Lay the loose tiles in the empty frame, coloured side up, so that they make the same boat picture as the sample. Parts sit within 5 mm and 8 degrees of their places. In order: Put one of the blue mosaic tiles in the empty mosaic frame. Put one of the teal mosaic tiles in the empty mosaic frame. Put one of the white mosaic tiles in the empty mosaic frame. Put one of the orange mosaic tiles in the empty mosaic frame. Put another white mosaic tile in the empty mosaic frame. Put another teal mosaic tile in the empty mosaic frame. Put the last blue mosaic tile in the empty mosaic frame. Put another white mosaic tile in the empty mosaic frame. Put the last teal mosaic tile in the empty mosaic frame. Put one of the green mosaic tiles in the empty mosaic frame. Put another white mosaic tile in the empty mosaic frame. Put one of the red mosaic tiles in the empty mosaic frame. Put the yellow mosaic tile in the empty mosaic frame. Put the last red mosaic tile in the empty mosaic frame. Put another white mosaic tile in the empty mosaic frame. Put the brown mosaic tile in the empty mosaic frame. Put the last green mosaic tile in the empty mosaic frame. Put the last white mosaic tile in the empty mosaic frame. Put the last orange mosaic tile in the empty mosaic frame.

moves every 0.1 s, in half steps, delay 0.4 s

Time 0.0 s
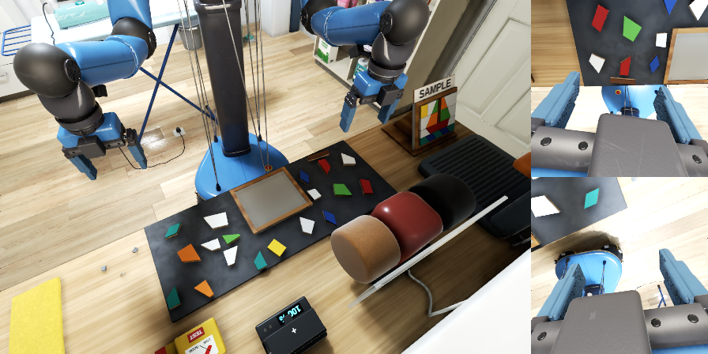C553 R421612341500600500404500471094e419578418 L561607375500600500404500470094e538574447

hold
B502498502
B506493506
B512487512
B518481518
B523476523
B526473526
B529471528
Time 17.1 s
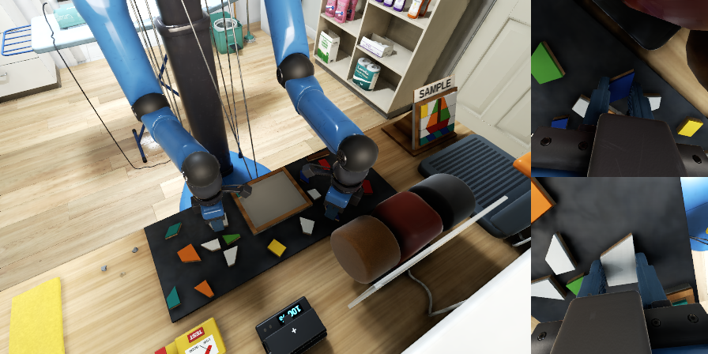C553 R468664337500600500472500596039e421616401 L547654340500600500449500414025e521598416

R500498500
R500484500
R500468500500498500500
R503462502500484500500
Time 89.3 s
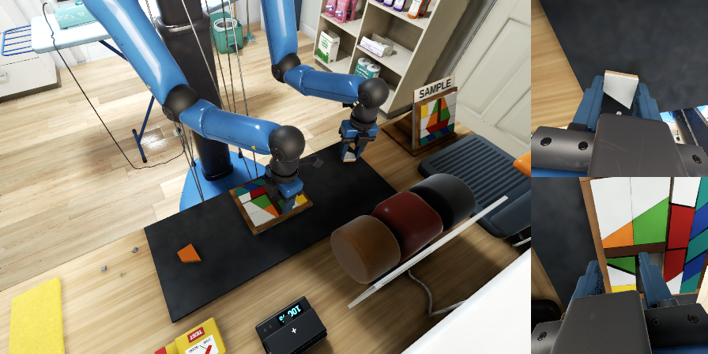C553 R509654345500600500438500578053e443607391 L566655392500600500402500480039e516615452

R403500447500422500500 L424500451499408502500
R403502447500422500500 L423500450499406502500
R404506445499424502500 L422502452500406500500
R406510447499426502500 L423504453498408499500
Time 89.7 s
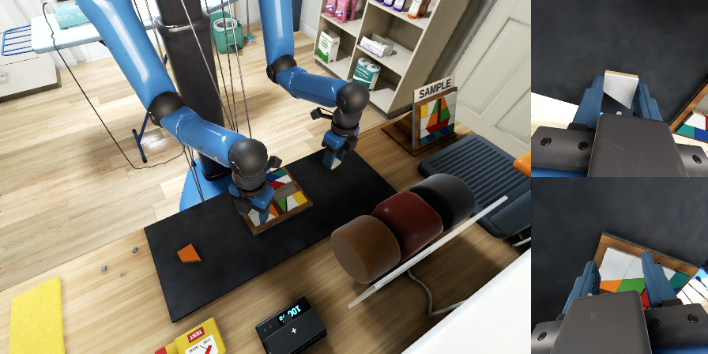C553 R489654333500600500406500534053e433611390 L549654382501600501436501423039e513615449

R408514448499428502500 L428506453497412501500
R426512457499440502500 L441506462499428502500
R449510472499458502500 L460504474499450502500
R474506485499478502500 L480502487500472500500
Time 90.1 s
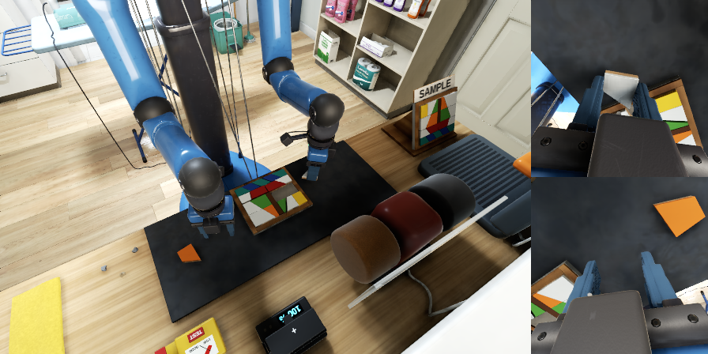C553 R464655320501600500405501469053e425612388 L530654370501600501510500401039e509614445

R493502496500492500500 L493500496500490500500
hold
hold
R500506500 L502504501
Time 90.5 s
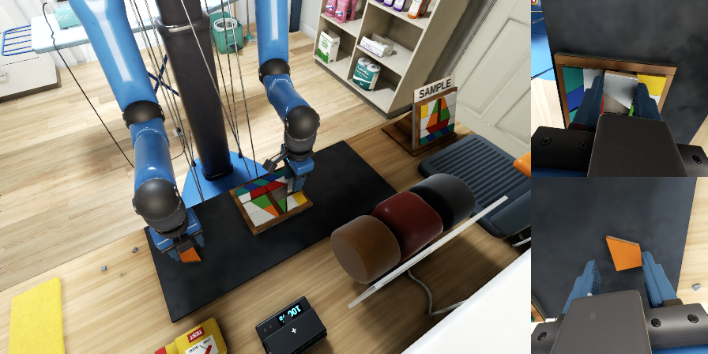C553 R452658313500600500420500440053e422612386 L520656363500600500549500413039e507613441

R500512500499500502500 L502508501
R499516502 L500512500
R499518502 L500512500
R500516500 L499512502
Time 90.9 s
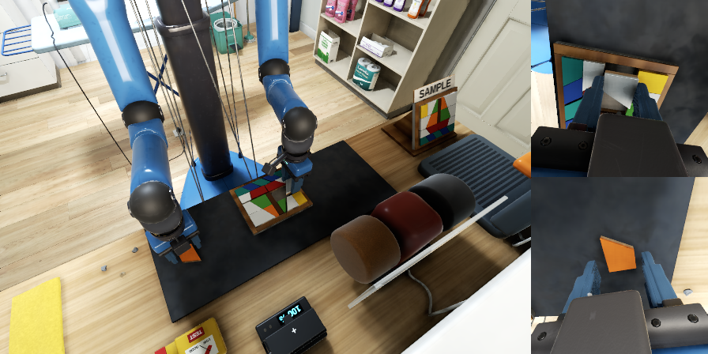C553 R452658313500600500421500439053e422612386 L520656363500600500549500413039e507613441

R500512500 L502510501
R500508500 L503506499
L504502498
R500500500
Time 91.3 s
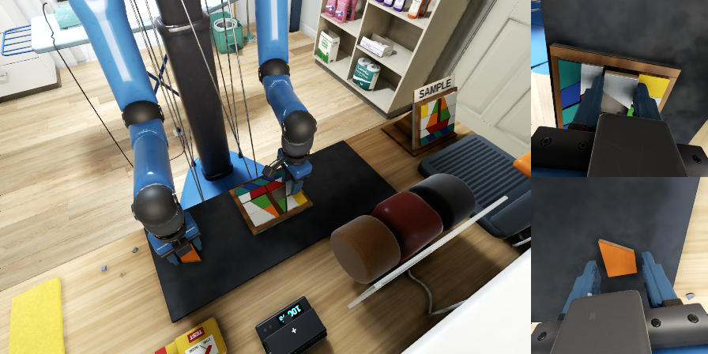C553 R452662313500600500421500439053e421612386 L520659363500600500549500413039e507613441

hold
R500500500500500500481 L500500500500500500515
L500500500500500500507
hold
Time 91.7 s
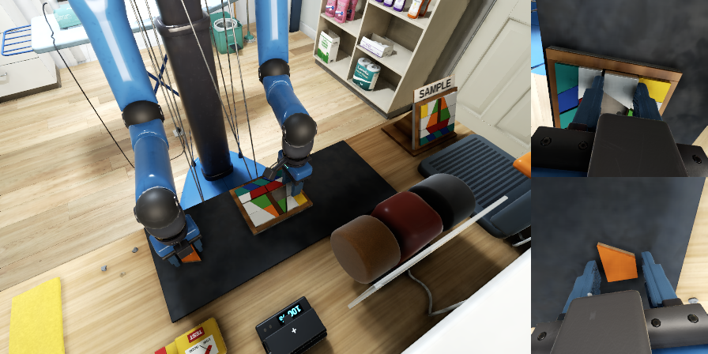C553 R452663313500600500421500439053e421612386 L521660363500600500549500413039e507613441

hold
hold
hold
hold
R500498500500500500494
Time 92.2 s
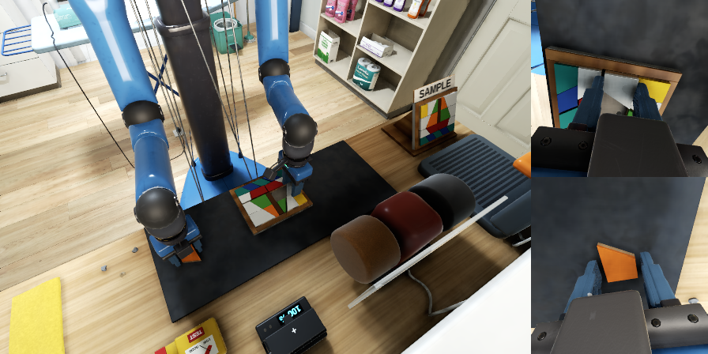C553 R452663313500600500421500439040e421612386 L521660363500600500549500413043e507613441

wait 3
R500484500 L500486500
R502470504 L502474501
R516464513500490500500 L510472507
R533466526500478500500 L524476515
R557474544500460500500 L541484524
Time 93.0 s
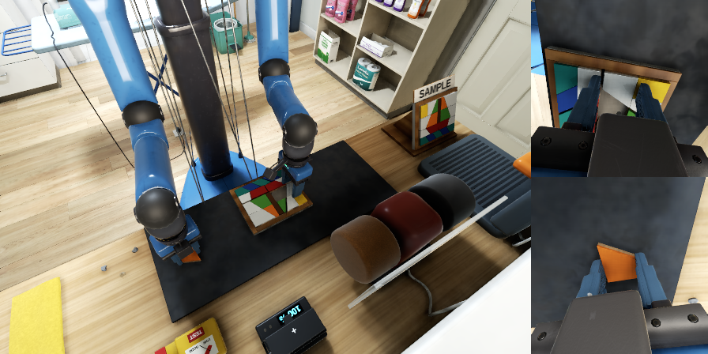C553 R452662313500600500421500439039e421612386 L521659363500600500549500413046e507613441

R579482563502446501500 L558494532
R592490571502438501500 L567500541
R595498573501434498500 L570500543
R594500575501434498500 L569500540
